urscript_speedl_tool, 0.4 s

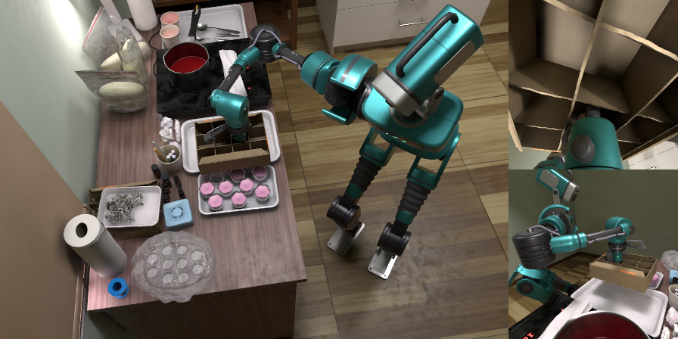R -107 1140 807, 1 100 -1, -66 1 75, 0. Camera 1221, -5 84 54, 100 6 0

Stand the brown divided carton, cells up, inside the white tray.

speedl(in_tool([-0.072, 0.144, 0.049, 0.00, 0.00, 0.01]), a=5)
rq_move(255)
